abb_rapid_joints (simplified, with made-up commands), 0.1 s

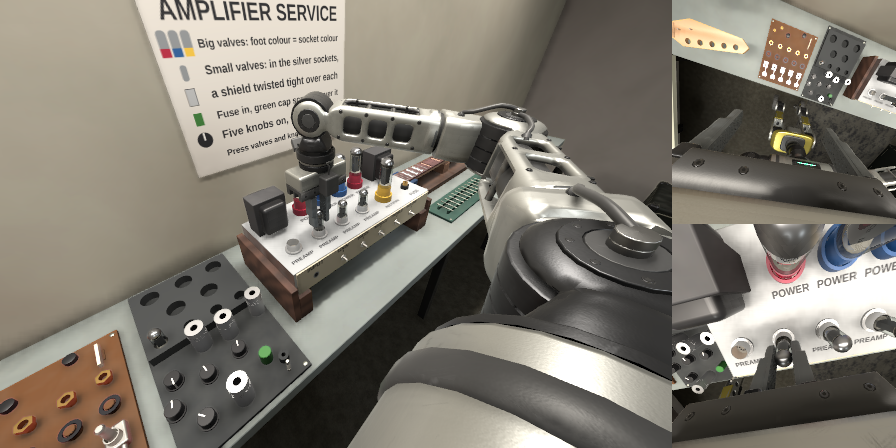R joints 84 71 -79 103 89 -95 36, 420 -368 171, 0 0 -100, -9 -100 0, 21. L joints 165 9 -144 56 162 -115 26, 373 155 578, 0 0 -100, 0 -100 0, 110. Torso joints 485. Base. Head -48 38. Camera 98 -64 497, 53 -59 -61, -74 -67 0
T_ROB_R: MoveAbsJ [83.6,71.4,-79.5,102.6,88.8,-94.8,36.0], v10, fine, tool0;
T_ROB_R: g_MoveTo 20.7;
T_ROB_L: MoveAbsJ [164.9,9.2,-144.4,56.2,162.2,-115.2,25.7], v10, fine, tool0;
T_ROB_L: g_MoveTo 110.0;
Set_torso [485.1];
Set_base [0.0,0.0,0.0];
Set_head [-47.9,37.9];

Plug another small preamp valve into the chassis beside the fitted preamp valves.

T_ROB_R: MoveAbsJ [81.8,71.3,-80.1,102.4,87.8,-92.7,35.7], v80, fine, tool0;
T_ROB_R: g_MoveTo 0.0;
T_ROB_L: MoveAbsJ [164.6,8.9,-144.4,55.8,162.2,-115.3,25.6], v20, fine, tool0;
Set_base [-0.1,0.0,0.0];
